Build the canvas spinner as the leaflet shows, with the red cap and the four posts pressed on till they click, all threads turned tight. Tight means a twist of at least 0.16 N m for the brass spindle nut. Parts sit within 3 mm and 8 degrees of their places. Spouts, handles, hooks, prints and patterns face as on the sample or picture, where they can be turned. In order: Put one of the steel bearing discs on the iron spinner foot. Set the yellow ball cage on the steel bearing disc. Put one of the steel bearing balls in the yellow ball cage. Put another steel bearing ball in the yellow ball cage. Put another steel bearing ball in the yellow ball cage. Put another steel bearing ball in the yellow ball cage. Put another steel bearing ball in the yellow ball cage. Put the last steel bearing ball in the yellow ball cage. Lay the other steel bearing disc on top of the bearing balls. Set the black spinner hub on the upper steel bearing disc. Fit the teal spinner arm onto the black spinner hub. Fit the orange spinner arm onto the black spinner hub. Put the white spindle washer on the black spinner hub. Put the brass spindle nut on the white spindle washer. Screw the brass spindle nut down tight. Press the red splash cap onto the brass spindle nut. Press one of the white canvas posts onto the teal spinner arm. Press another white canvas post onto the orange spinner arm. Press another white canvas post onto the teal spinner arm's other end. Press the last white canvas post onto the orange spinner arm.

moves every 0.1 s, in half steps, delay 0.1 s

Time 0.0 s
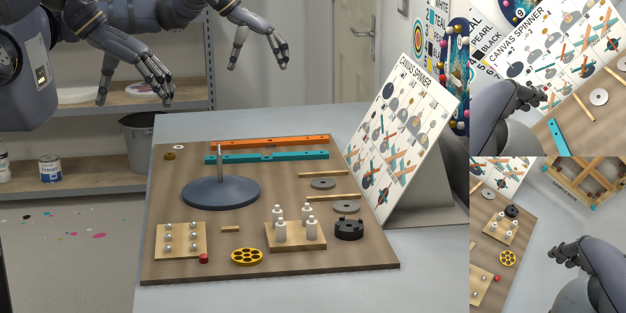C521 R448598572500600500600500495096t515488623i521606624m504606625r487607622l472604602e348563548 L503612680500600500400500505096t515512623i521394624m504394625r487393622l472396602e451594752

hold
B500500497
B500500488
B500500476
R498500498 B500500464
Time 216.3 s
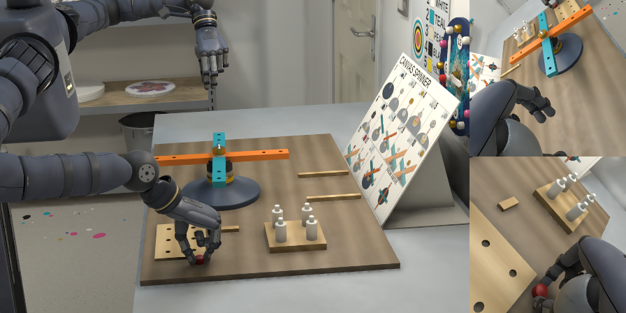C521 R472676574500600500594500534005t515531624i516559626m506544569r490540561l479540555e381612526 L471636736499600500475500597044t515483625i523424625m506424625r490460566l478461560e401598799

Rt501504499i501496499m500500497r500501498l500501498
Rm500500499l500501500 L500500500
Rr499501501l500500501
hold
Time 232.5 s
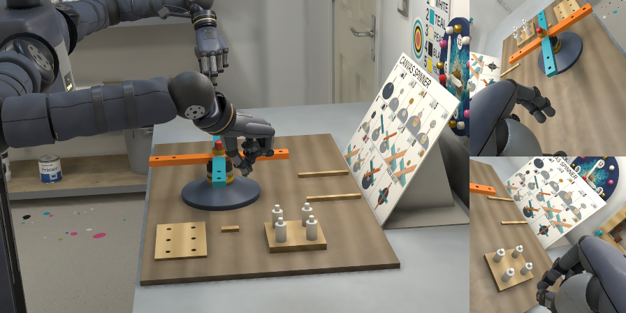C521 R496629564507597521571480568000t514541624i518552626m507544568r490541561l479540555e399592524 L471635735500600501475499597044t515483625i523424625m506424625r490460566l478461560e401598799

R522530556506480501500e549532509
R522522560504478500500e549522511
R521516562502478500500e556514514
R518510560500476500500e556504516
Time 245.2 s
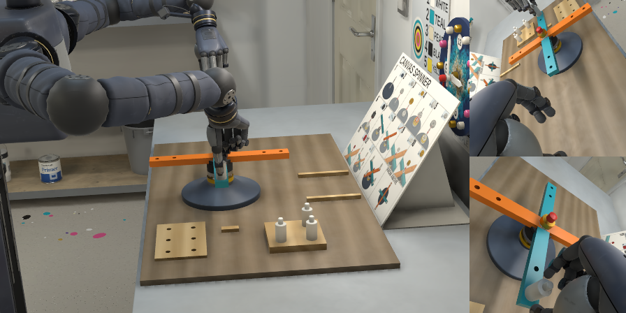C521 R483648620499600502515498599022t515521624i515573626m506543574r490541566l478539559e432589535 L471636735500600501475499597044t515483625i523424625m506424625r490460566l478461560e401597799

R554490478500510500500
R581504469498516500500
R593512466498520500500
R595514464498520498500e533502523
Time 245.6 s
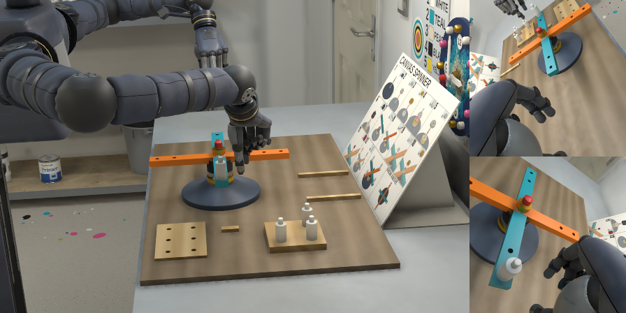C521 R496646615499600501523499597022t515521624i515573626m506543574r490541566l478539560e435589537 L471635735500600501475499597044t515483625i523424625m506424625r490460566l478461560e401597799

R593518464498520498500e533500525
R591520464498520498500e535502529
R585528469500518498500
R574536474500516498500
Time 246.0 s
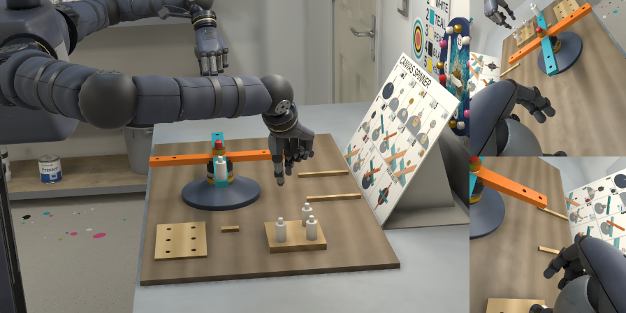C521 R516651607499600500538500593022t515521624i515573626m506543574r490541566l478539560e442589543 L471636736500600501475499597044t515483625i523424625m506424625r490460566l478461560e401598799

R545542483498510498500
R519536492
R504520498
hold
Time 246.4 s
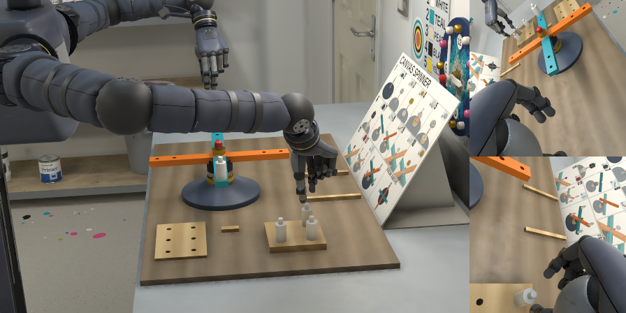C521 R525659604500600500543500590022t515521624i515573626m506543574r490541566l478539560e448594547 L471636735500600501475499597044t515483625i523424625m506424625r490460566l478461560e401598799

hold
hold
R500514498
R500528496
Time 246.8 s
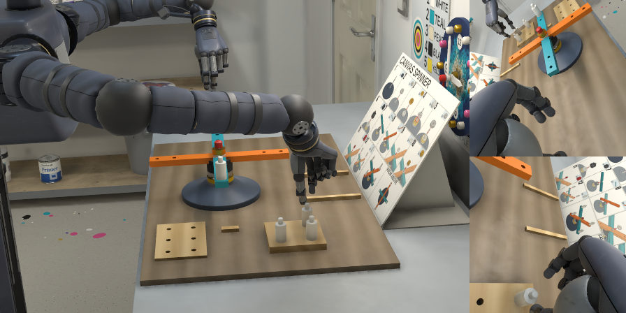C521 R525659604500600500543500590022t515521624i515573626m506543574r490541566l478539560e448594547 L471636736500600501475499597044t515483625i523424625m506424625r490460566l478461560e401598799

R500536498
R500536500
R498530500e502508504
R498518498
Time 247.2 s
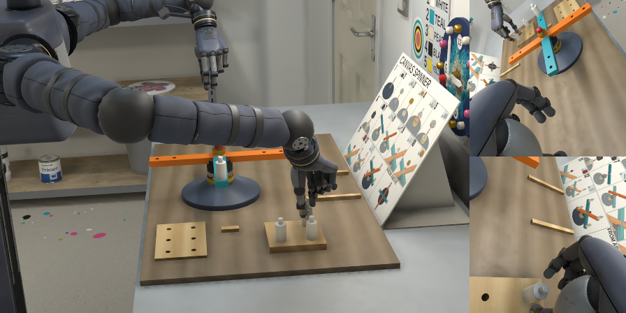C521 R525667603500600500543500590022t515521624i515573626m506543574r490541566l478539560e448598548 L471636735500600501475499597044t515483625i523424625m506424625r490460566l478461560e401598799

R500508498
R500504500
hold
Rt500503501i500495500
Rt500504501
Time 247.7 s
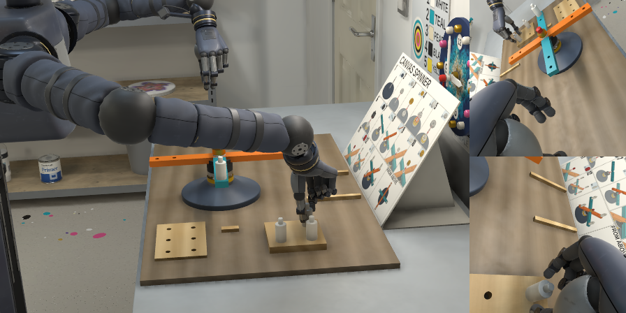C521 R525669603500600500543500590022t515521624i515573626m506543574r490541566l478539560e448598549 L471636735500600501475499597044t515483625i523424625m506424625r490460566l478461560e401597799

Rt500505500i500494500
Rt500506500i500494500
Rt500506500i500494500
Rt500505500i500494500
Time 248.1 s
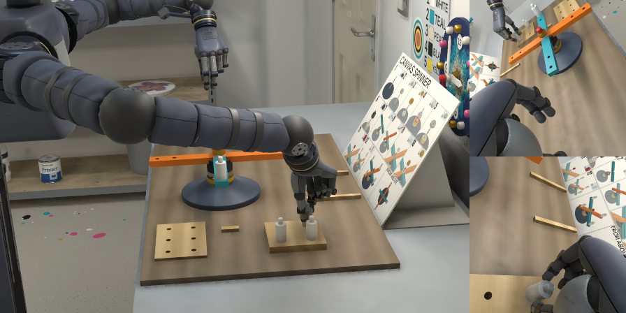C521 R525668603500600500543500590013t515526625i516566626m506543574r490541566l478539560e448598549 L471636736500600501475499597044t515483625i523424625m506424625r490460566l478461560e401597799

Rt500505500i500494500
Rt500504498i500495498l501500499
Rt501510497i502490496m500500497r500500498l501500498
Rt501516495i502485494r500500497l501500497
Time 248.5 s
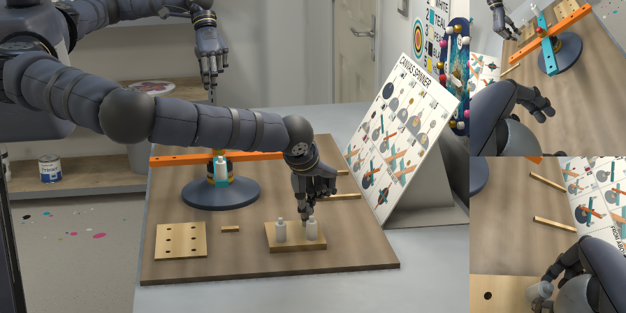C521 R525668603500600500543500590008t515529625i515562626m506543574r490541566l479539560e448598549 L471636736500600501475499597044t515483625i523424625m506424625r490460566l478461560e401597799

Rt501517495i502485495m500500497r500500497
Rm500500497r500500497l501500497
Rm500500497r500500497
Rm500500497r500500497l500500498
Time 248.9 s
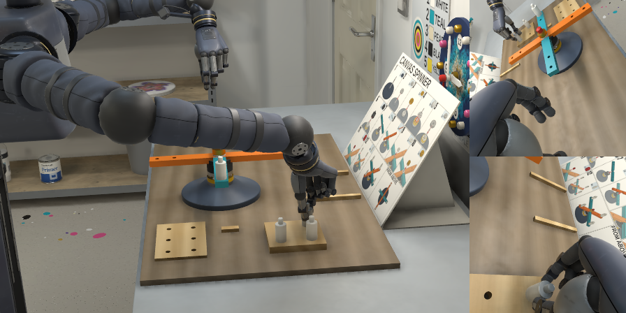C521 R525668603500600500543500590007t515530624i515561625m506544571r490540562l479539556e448598549 L471636736500600501475499597044t515483625i523424625m506424625r490460566l478461560e401597799

Rm500500497r500500497l500500498
R500498500
R500488500m500500497r500501497l500501498
R500474500
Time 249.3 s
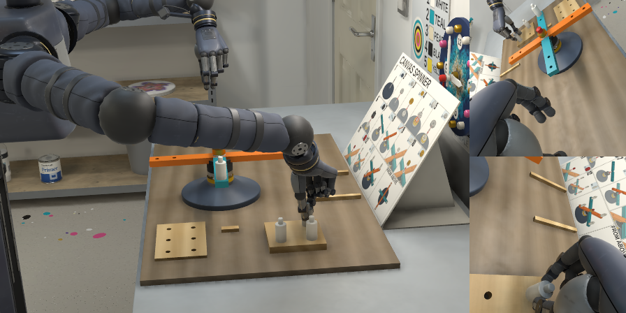C521 R525668603500600500543500590007t515530624i515561625m506544567r490540559l479539553e448598549 L471636735500600501475499597044t515483625i523424625m506424625r490460566l478461560e401597799

R498460504m500500497
R495450515m500501498r499501499l500501499
R492442539
R489440564e511462513
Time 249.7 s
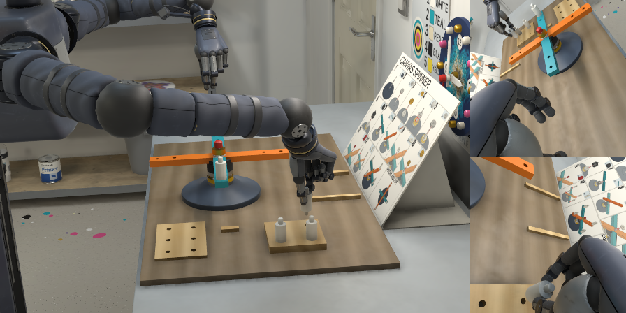C521 R524659606500600500543500590008t515530624i515561625m506544564r490541557l478541552e448595548 L471636735500600501475499597044t515483625i523424625m506424625r490460566l478461560e401597799

R485450584m500500499r500502499l500501499e520464522
R483462592e523470528
R482470596e528470535
R482474596
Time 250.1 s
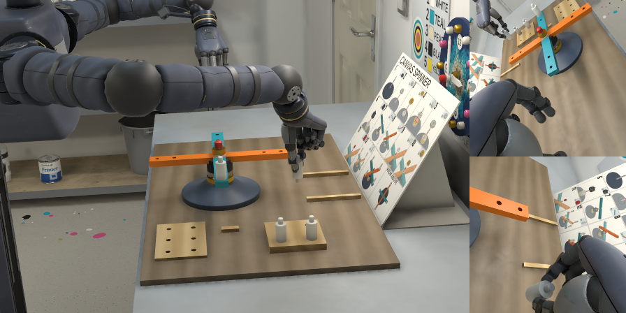C521 R521649624500600499543500590008t515530624i515561625m506545563r490543556l478542551e451587552 L471636736500600501475499597044t515483625i523424625m506424625r490460566l478461560e401597799

R482474596
R482474596502500500500
R481476592e527472549
R484480582e525474550
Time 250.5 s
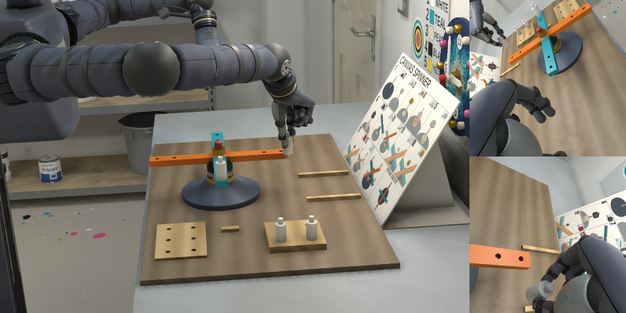C521 R517643645500600500543500590008t515530624i515561625m506545562r490543556l478542551e458582561 L471636736500600501475499597044t515483625i523424625m506424625r490460566l478461560e401597799

R488488560e518482538
R492496537
R496500517
hold
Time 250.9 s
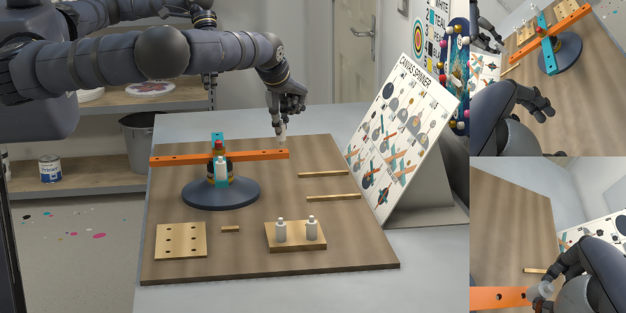C521 R515641657500600500543500590008t515530624i515561625m506545562r490543556l478542551e462578569 L471636736500600501475499597044t515483625i523424625m506424625r490460566l478461560e401597799

hold
hold
R500508500
R498516500
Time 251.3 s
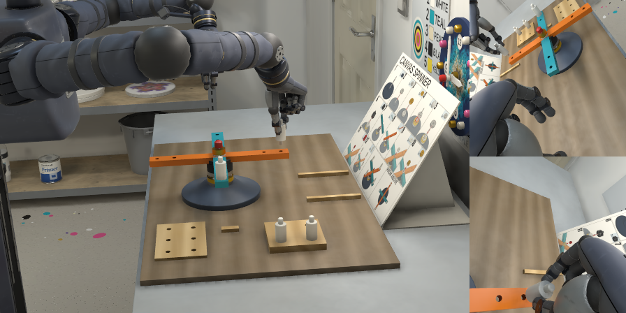C521 R515642657500600500543500590008t515530624i515561625m506545562r490543556l478542551e462578570 L471636736500600501475499597044t515483625i523424625m506424625r490460566l478461560e401597799

R498516498
R500514498
R500514500
R498516500
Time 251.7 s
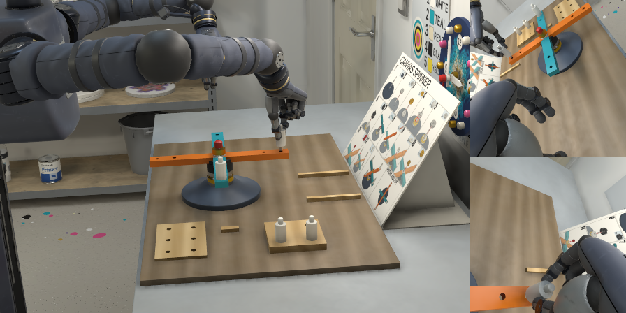C521 R515645657500600500543500590008t515530624i515561625m506545562r490543556l478542551e462579570 L471636735500600501475499597044t515483625i523424625m506424625r490460566l478461560e401597799

R500518500
R500520500
hold
hold
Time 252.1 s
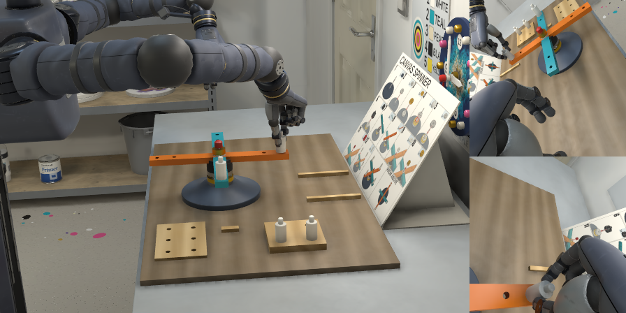C521 R515649657500600500543500590008t515530624i515561625m506545562r490543556l478542551e463581570 L471636736500600501475499597044t515483625i523424625m506424625r490460566l478461560e401597799

hold
Rt503527490i505474489m500500501r500499501l501500501
R500502498t506541479i509461477
R504508498499500506500t507545474i510457472
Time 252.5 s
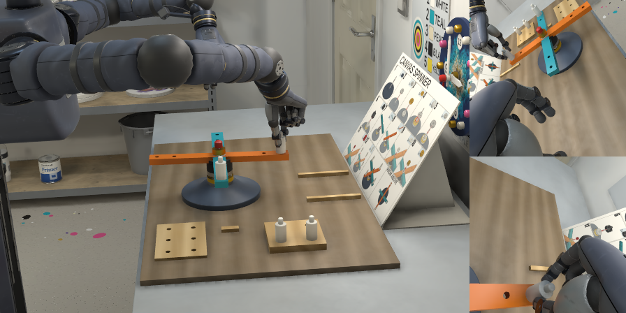C521 R515649657500600500543500590007t515531624i515561625m506545563r490543556l478542551e463582570 L471636736500600501475499597044t515483625i523424625m506424625r490460566l478461560e401597799

R506514499499500510500t507545474i510456472
R504514500499500508500r500501499
R502518500501502506500t506542476i510454471m500500499l500500499
R500522500i511453470
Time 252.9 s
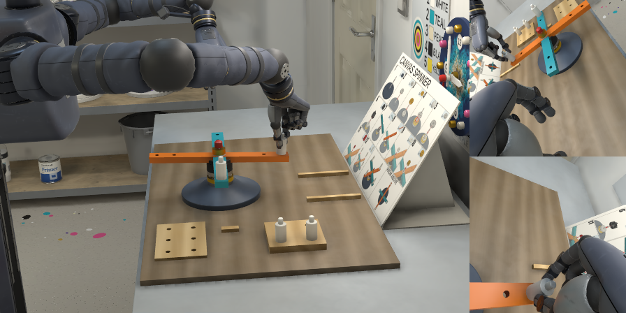C521 R515650657495600500543502590005t515534623i515563625m506545563r490543556l479542552e464584571 L471635735500600501475499597044t515483625i523424625m506424625r490460566l478461560e401597799

R500526498
R502532498
R502534498t506542475i510454471e502508504
R500534498e503502506
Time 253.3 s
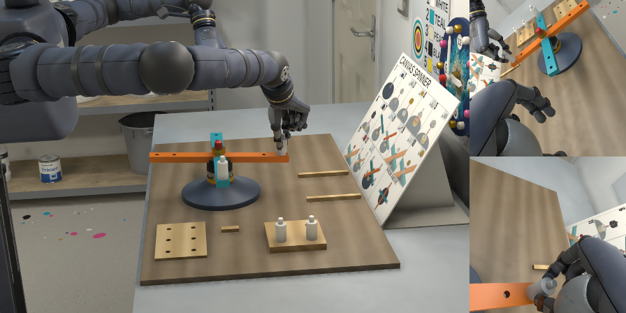C521 R515651657495600501544501590004t515535623i515564625m506545562r490543556l478542551e464585571 L470635735500600501475499597044t515483625i523424625m506424625r490460566l478461560e401597799

R500532498496498502500e503504506
Re502508504
hold
R503530494
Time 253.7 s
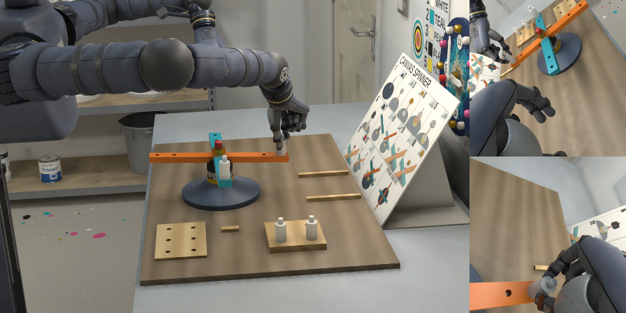C521 R515651657495600501543501590004t515536622i515565625m506545562r490543556l478542551e464584572 L470635736500600501475499597044t515483625i523424625m506424625r490460566l478461560e401597799

R503528494t506538479i509454475
R504520496t504531485i507460481m500501500
R504510496t503524490i506467487
R502498496498500498500t502520493i504471490
R499490494497502494500t502519494i504475492
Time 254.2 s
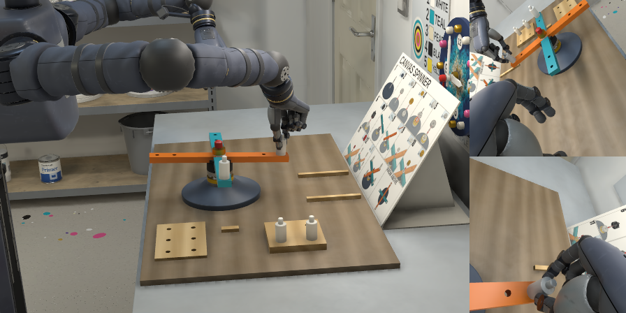C521 R515651657495600501543502590005t515534623i515564625m506545562r490543556l478542551e464584572 L471636736500600501475499597044t515483625i523424625m506424625r490460566l478461560e401597799

R495488494499502494500t501518494i502479493
R494486497501500494500t500514496i500484495
R496490500t501506499i502496499
R498498500500498498500t501501499i502501500
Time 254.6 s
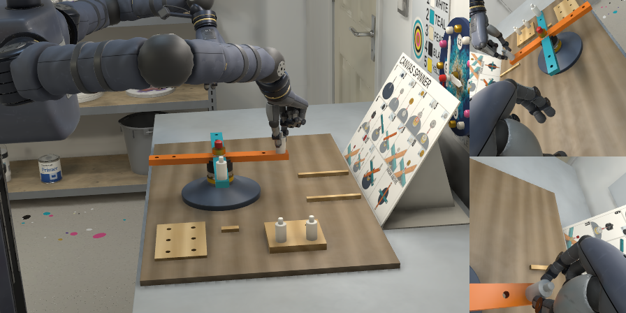C521 R515648656499600501544500590007t516531624i517562626m506546562r490543556l478542551e463581570 L471636736500600501475499597044t515483625i523424625m506424625r490460566l478461560e401597799

Rt500499499i501503500
Rt500497499i501503499
R498498500t500496500i501504500
Rt499491500i499508500m500499505r500498504l500498504
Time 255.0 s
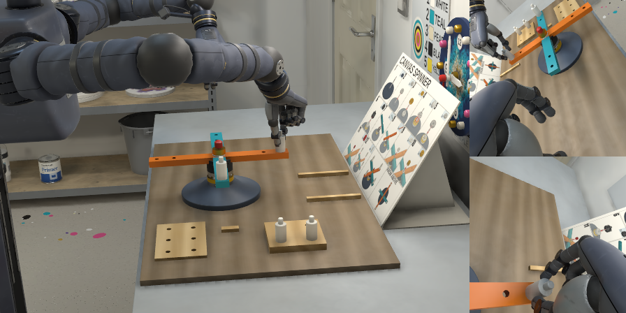C521 R515648657500600500543500590011t517530624i519566626m506546562r490543556l478542551e462581570 L471636736500600501475499597044t515483625i523424625m506424625r490460566l478461560e401597799

Ri497505500m500499506r500499503l500499503
Rm500500506r500498507l501498506
Ri498500500m500500506r500499504l500500503
Rt500500501i499500500m500499505r500500504l500500503
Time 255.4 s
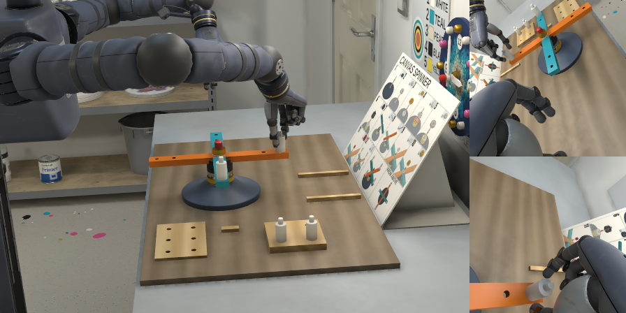C521 R514648657500600500543500590022t516521624i517572626m506545568r490541560l478540555e462581570 L471636736500600501475499597044t515483625i523424625m506424625r490460566l478461560e401597799

Ri499500500m500499504r500500502l500500502
Rr500500502
Rr500500502
Rr500500502l501500501
R502498498r500499501
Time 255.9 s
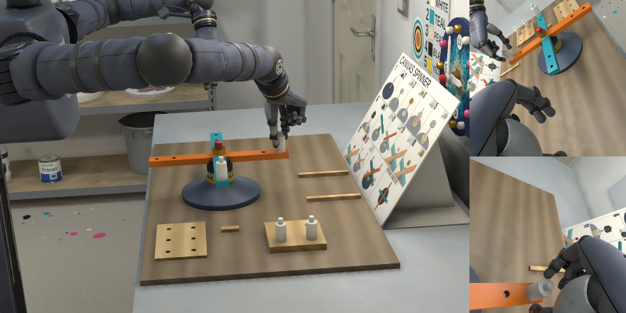C521 R514648657500600500543500590021t516521625i515572626m506544574r490541565l478540558e462581570 L471636736500600501475499597044t515483625i523424625m506424625r490460566l478461560e401597799

R511488491500502500500
R526480479500504500500l500499501
R550486457500506500500
R568498435500510500500
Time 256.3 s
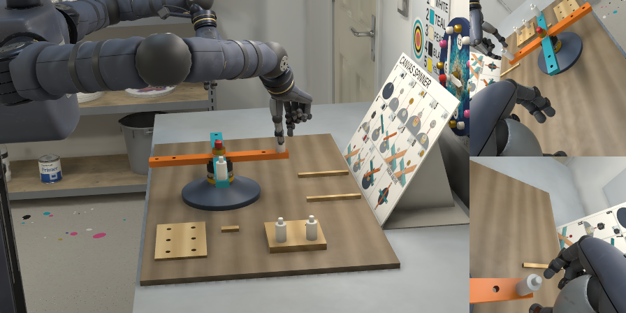C521 R518645653500600500545500590021t516521625i515572626m506544574r490540566l479539560e462581569 L471636736500600501475499597044t515483625i523424625m506424625r490460566l478461560e401597799

R562508415500512500500e492518479
R544510403500510500500e482512466
R521510395500510500500e471510451
R503508393500512500500
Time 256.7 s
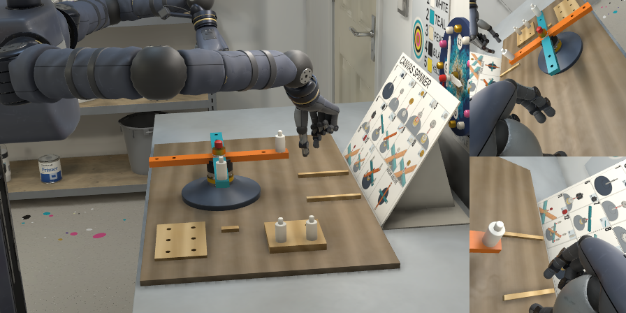C521 R530647634500600500552500586021t516521625i515572626m506544574r490540566l479539560e460585564 L471636736500600501475499597044t515483625i523424625m506424625r490460566l478461560e401597799

R493510392498512498500
R489510391498510498500
R487512393500510500500e454510446
R489516395500512502500e453506453
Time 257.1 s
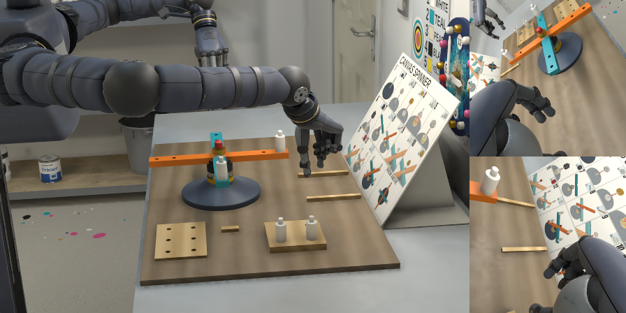C521 R529649611501600500559500581021t516521625i515572626m506544574r490540566l479539560e451587551 L471636736500600501475499597044t515483625i523424625m506424625r490460566l478461560e401597799

R490524401500512502500e458512460
R489534413500510500500e464516468
R492538445
R497536474
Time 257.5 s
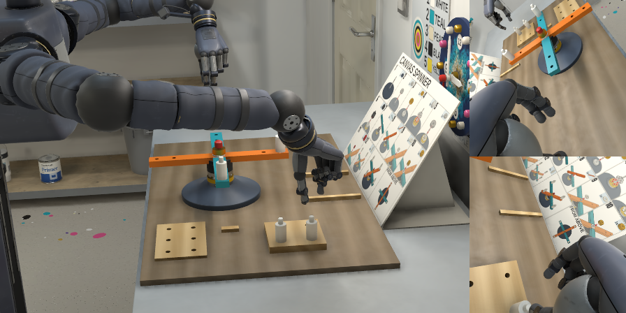C521 R526655590500600500565499576021t516521625i515572626m506544574r490540566l479539560e441590542 L471635735500600501475499597044t515483625i523424625m506424625r490460566l478461560e401597799

R501522492
hold
hold
hold
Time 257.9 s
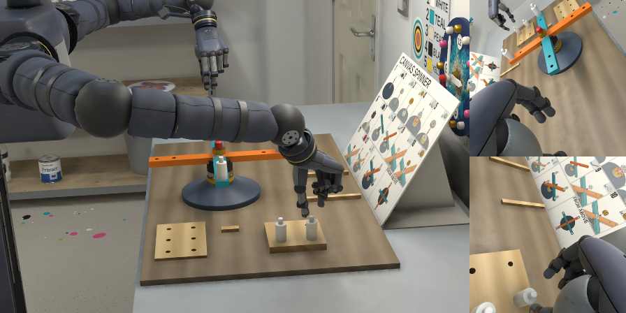C521 R526659589500600500565500576021t516521625i515572626m506544574r490540566l479539560e441592541 L471636736500600501475499597044t515483625i523424625m506424625r490460566l478461560e401597799

R498500500
hold
R500508500
R498520498
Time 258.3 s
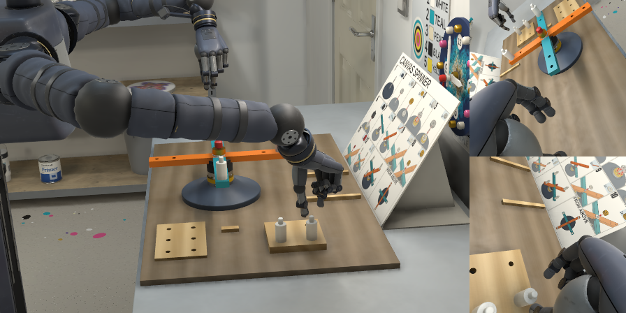C521 R526659589500600500565500576021t516521625i515572626m506544574r490540566l479539560e441592541 L471636735500600501475499597044t515483625i523424625m506424625r490460566l478461560e401597799

R498532498
R498538496
R500534498
R500524500
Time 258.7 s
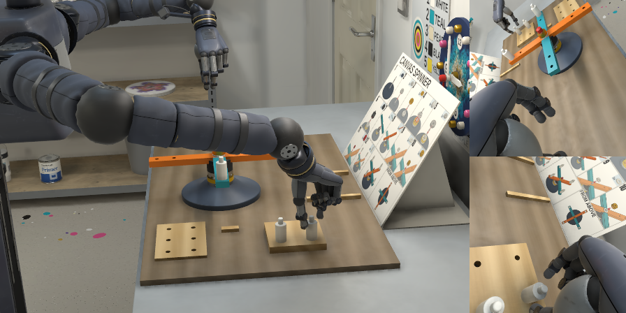C521 R526666588500600500565500576021t516521625i515572626m506544574r490540566l479539560e441595542 L471636735500600501475499597044t515483625i523424625m506424625r490460566l478461560e401597799

R500512502
hold
hold
Rt500505500i500495500
Ri500494500
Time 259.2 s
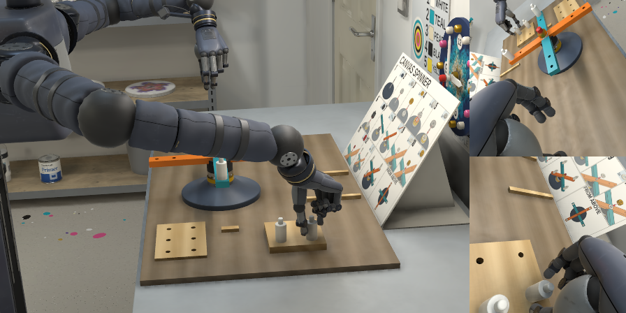C521 R526668588500600500565500576021t516521625i515572626m506544574r490540566l479539560e441597542 L471636736500600501475499597044t515483625i523424625m506424625r490460566l478461560e401597799

Rt500506500i500494500
Rt499505500i500494500
Rt499505500i500494500
Rt499505500i500494500
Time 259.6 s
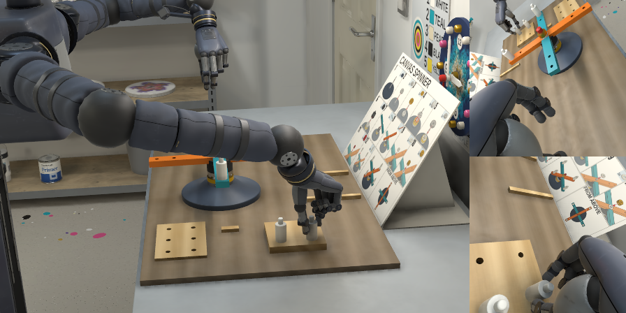C521 R526668588500600500565500576011t515528625i515565626m507544574r490540566l479539560e441597542 L471636736500600501475499597044t515483625i523424625m506424625r490460566l478461560e401597799

Rt500501499i500497499
Rt501507497i501492497m500500499r500500499l500501499
Rt502513496i502487496m500500497r500500497l501500497
Rt502517495i503485495l501500497
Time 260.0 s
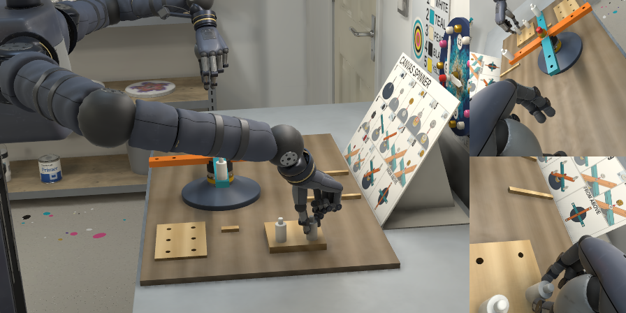C521 R526668588500600500565500576009t515529624i515562625m507544574r490540566l479539560e441596542 L471636736500600501475499597044t515483625i523424625m506424625r490460566l478461560e401597799

Rm500500497r500500497l501500497
Ri502485495m500500497r500500497l501500497
Rm500500497r500500497
Rm500500497r500500497l500500498
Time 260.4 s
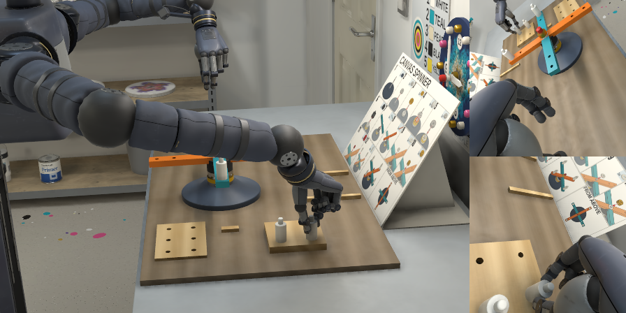C521 R526668588500600500565500576007t515530624i516562625m507544570r490540562l479539556e441597542 L471636736500600501475499597044t515483625i523424625m506424625r490460566l478461560e401597799

hold
R500498500m500500497r500501497l500501498
R500488500
R498474500m500500497l500501498
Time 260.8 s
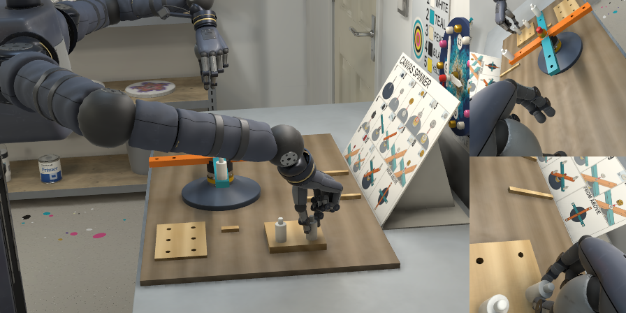C521 R526668588500600500565500576007t515530624i515561625m507544566r491540558l479540553e441597542 L471636735500600501475499597044t515483625i523424625m506424625r490460566l478461560e401597799

R496460504r499501499l500501499
R492448515500498500500e496472496 Le500502500
R482442540500496500500m500501499r499501499l500501499
R469446566500494502500
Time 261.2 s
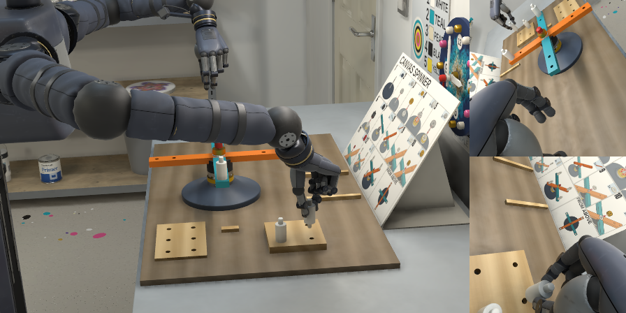C521 R525659591501600500564499577007t515530624i515561625m507544564r490541557l479541552e440593541 L471636735500600501475499597044t515483625i523424625m506424625r490460566l478461560e401597799

R460458583500492502500
R457470589500492500500r500502499
R455480591500494500500e513476513
R455482591500494500500e518472518
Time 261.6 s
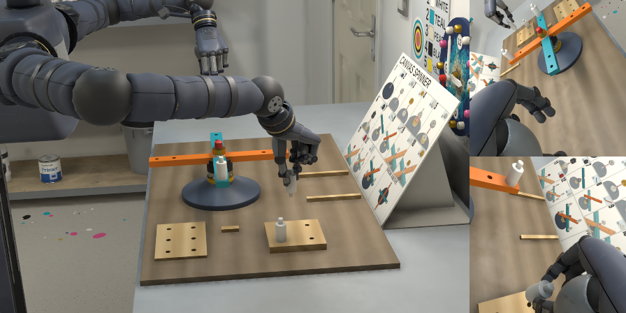C521 R516650609500600500560500580008t515530624i515561625m507545563r490542556l478542551e440588541 L471636736500600501475499597044t515483625i523424625m506424625r490460566l478461560e401597799

R455480593500492500500e525474526
R455480593500492500500e525480526
R455480593500494500500e530476533
R455482591502494502500e532474539
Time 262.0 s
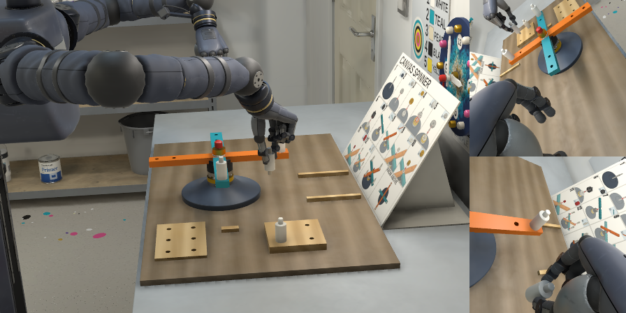C521 R506646629500600500556500583008t515530624i515561625m507545563r490543556l478542551e445582546 L471636736500600501475499597044t515483625i523424625m506424625r490460566l478461560e401598799

R455482591502492502500
R457480591500492500500
R457480593500494500500
R455480593502494500500e534472559
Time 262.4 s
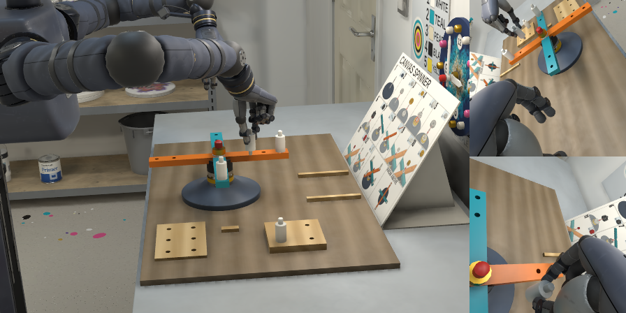C521 R497642649500600500551500586008t515530624i515561625m507545563r490543556l478542551e452577555 L471636735500600501475499597044t515483625i523424625m506424625r490460566l478461560e401597799

R455480591502494500500
R455482591500494500500
R455482591500492500500
R457484591500492500500e526476578
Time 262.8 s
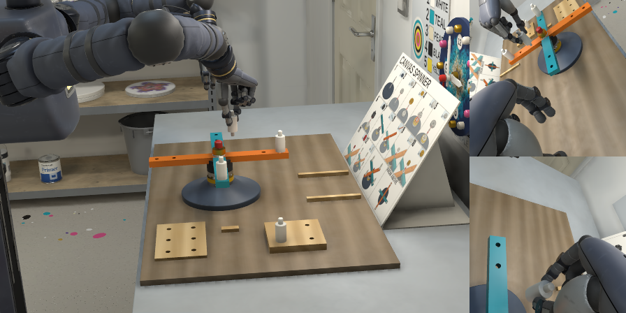C521 R487638669500600500547500588008t515530624i515561625m507545563r490543556l478542551e460571569 L471636735500600501475499597044t515483625i523424625m506424625r490460566l478461560e401597799

R459496587500494500500
R462508576502496500500
R475520549502496500500
R490528521
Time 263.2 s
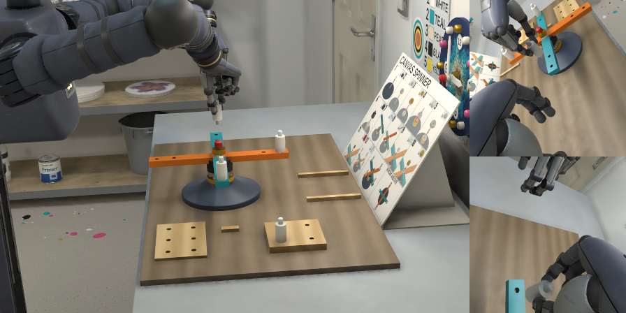C521 R478638687500600500543500590008t515530624i515561625m507545563r490543556l478542551e465568586 L471636736500600501475499597044t515483625i523424625m506424625r490460566l478461560e401598799

R496520504
hold
R500500500
hold
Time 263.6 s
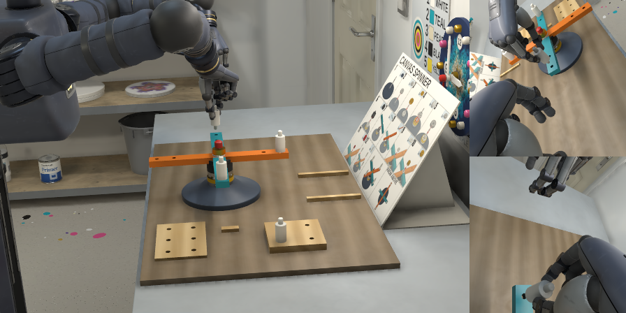C521 R478642688500600500543500591008t515530624i515561625m507545563r490543556l478542551e467570589 L471636735500600501475499597044t515483625i523424625m506424625r490460566l478461560e401598799

R500500500
R500508500
R500514500502500500500
R500516500504500500500
